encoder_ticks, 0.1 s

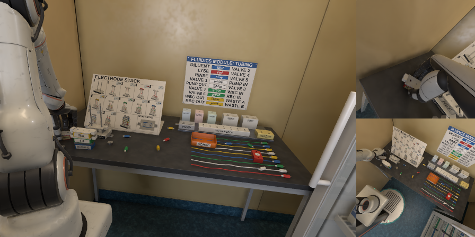R joints -30 8 129 -55 4 57, 531 286 26, 6 4 -100, 90 42 7, 37, tips 21 41 178, 30 99 181, 5 100 182, -17 122 173, -39 125 156. Torso joints 463. Base. Camera -233 -301 500, 92 4 -39, 8 -99 9
1706,2135,3516,1424,2093,2696,37,21,41,178,30,99,181,5,100,182,-17,122,173,-39,125,156,463,0,0,2048

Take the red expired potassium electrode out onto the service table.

1707,2136,3515,1457,2093,2662,39,21,42,178,30,100,181,5,102,182,-17,124,173,-39,126,155,463,0,0,2048
